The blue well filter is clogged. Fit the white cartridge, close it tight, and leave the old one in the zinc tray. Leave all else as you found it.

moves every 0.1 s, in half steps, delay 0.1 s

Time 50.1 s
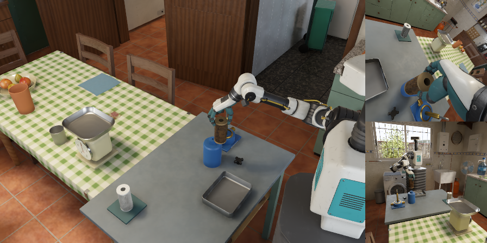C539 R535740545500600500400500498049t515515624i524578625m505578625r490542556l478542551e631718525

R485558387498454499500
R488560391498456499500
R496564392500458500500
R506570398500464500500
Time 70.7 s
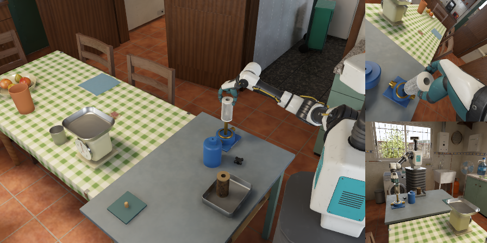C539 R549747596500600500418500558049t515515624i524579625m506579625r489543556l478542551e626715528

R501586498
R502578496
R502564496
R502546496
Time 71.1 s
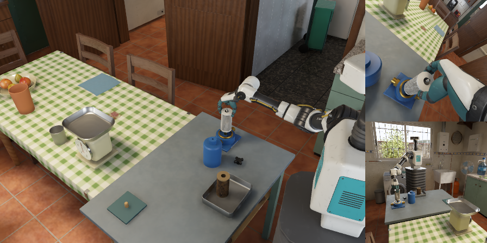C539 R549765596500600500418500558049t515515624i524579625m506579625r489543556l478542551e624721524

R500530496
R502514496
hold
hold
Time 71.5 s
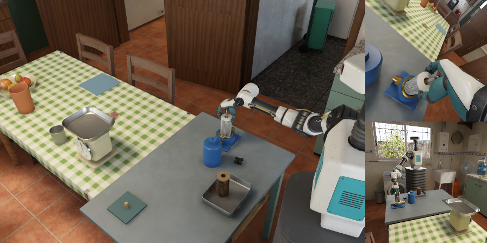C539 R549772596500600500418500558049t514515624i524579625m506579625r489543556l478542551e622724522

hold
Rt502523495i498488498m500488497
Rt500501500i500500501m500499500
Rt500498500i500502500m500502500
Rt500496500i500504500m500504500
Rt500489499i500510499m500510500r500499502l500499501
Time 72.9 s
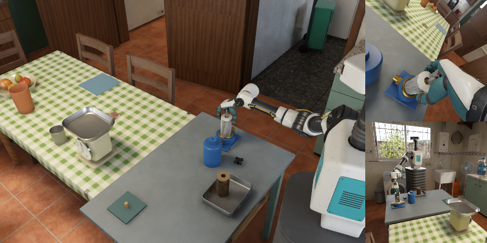C539 R549773596500600500418500558067t515506624i524588625m506587625r490540565l479539558e622724522

R500492496t500502500
R499474497t500508500i499497500m500497500r500500499l501500499
R501452498t500502500i500497500m500498500r501500500l501500500
R501422498t500509500i499495500m500495500r500500499l501500499
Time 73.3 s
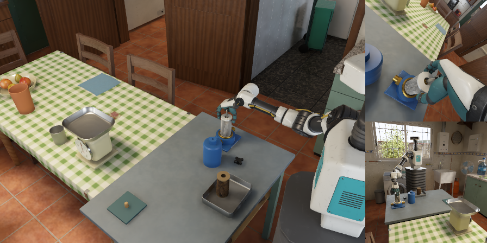C539 R549771596500600500418500558064t515508624i524587625m506587625r490540566l478539559e622724522

R502406496t500498500i500499500m500499500r500500501l500500501
R498414490i500501500m500501500
R491438476m500502500
R474472448
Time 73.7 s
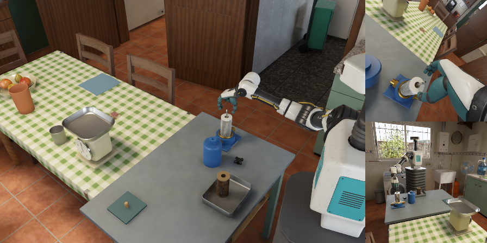C539 R549755596500600500418500558058t515511624i523584625m506584625r490540566l479539560e626718526

R459498422t500499500
R447522401
R443532393
R442540391
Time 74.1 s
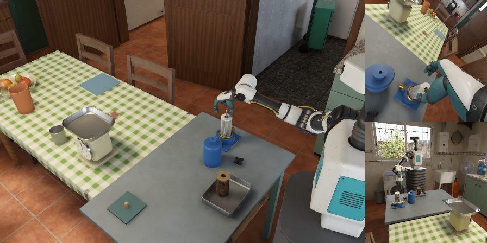C539 R541754582500600500418500558061t515509624i524585625m506585625r490541566l478539560e625724522

R445542394
R454538409
R464530430
R481516459
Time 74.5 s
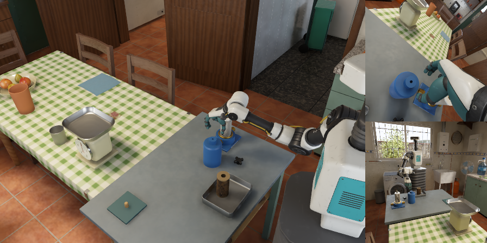C539 R530763561500600500418500558062t515509624i524585625m506585625r490541566l478539560e616737507

hold
hold
hold
hold
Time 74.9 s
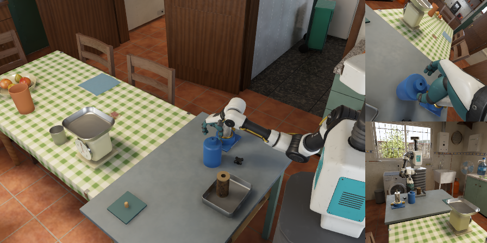C539 R528765557500600500418500558062t515509624i524585625m506585625r490541566l478539560e613740502

hold
hold
R499520502t500506500i500495500m500495500
R499542506
R503550503i500495500m500495500
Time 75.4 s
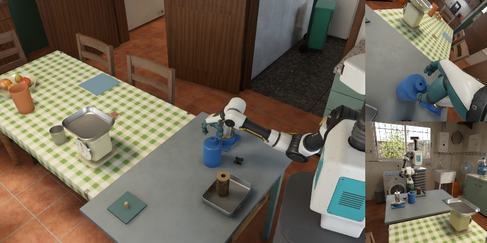C539 R528766557500600500418500558060t515510624i524584625m506584625r490541566l478539560e613740502

R502538501t500504500i500495500m500495500
R501520498t500504500i500495500m500495500
Ri500495500m500495500
Rt500504500i500495500m500495500
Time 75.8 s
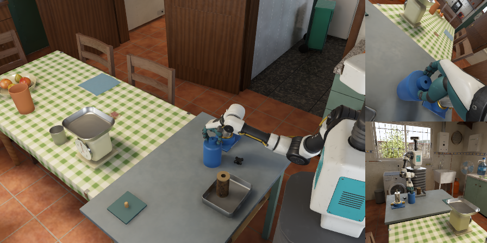C539 R528775558500600500418500558046t515516624i524577625m506577625r490541566l478539560e613741500

Rt500504500i500495500m500495500
Ri500495500m500495500
Rt500504500i500495500m500495500
Rt500504500i500495500m500495500
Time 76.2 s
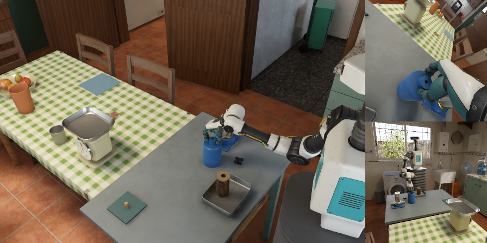C539 R528775558500600500418500558036t515520624i524571625m506571625r490541566l478539560e613741500

Ri500499500m500495500
Rt500508499i500495499m500496499r500500499l501500499
Rt502524493i499488496m499489495r500500497l501500497
Rt504538485i498480493m499482491
Rt504541483i497479493m499481491r500500497l501500497
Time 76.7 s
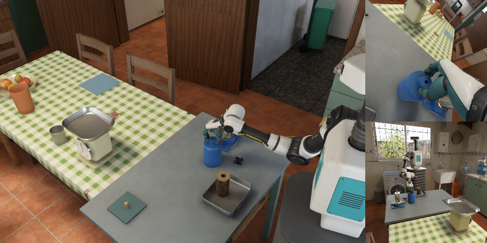C539 R528775558500600500418500558030t515523624i524568625m506568625r490541565l479539559e613741500

Rt504541482i496477492m500480491r500500497l501500497
Rr500500497
Rr500500497l500500498
R499484497r500500497l500500498
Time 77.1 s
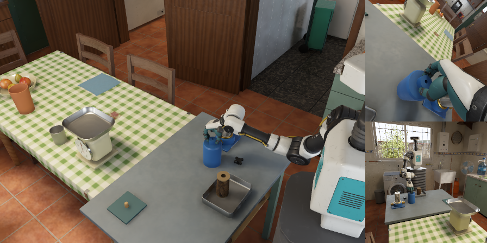C539 R528775558500600500418500558028t516525624i524568625m506567625r490540561l479539555e613741500

R499464497
R502430501r500501497l500501498
R505396504
R508372512
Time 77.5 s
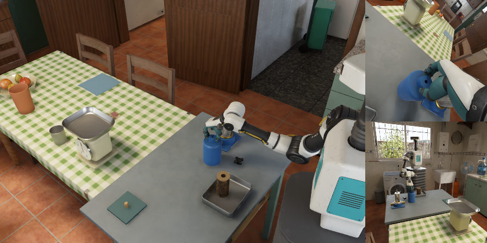C539 R528770558500600500418500558028t515525624i524568625m507567625r490540558l479540553e613740502

R513368521
R519370532r499501499l500501499
R524374541
R529380549
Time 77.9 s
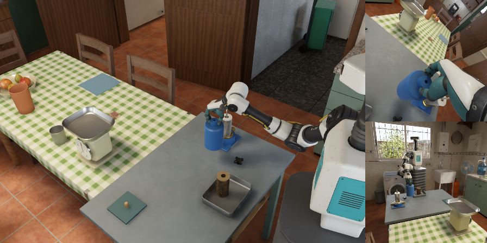C539 R530745562500600500418500558028t515525624i524568625m507567625r490541557l479541552e613732513

R534386558t506541482r500502499
R541396567
R546406576
R549424584
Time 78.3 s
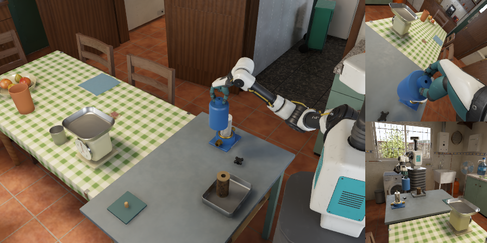C539 R537723575500600500418500558028t515525624i524568625m507567625r490543556l478541551e616717526

R551446589
R545476578
R530510552
R518522525
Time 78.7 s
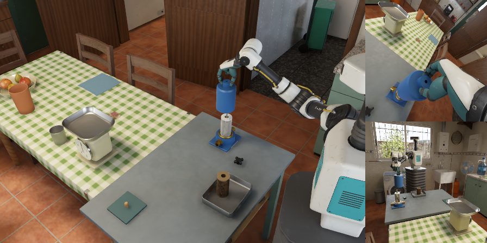C539 R546713592500600499418500558028t515525624i524568625m507567625r490543556l478541551e619705533

hold
R503496497
hold
hold
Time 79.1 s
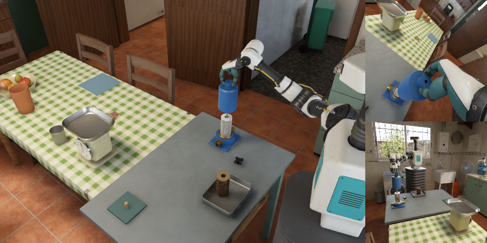C539 R549717596500600500418500558028t515525624i523568625m507567625r490543556l478541551e621704534

hold
hold
Rt507541481
hold
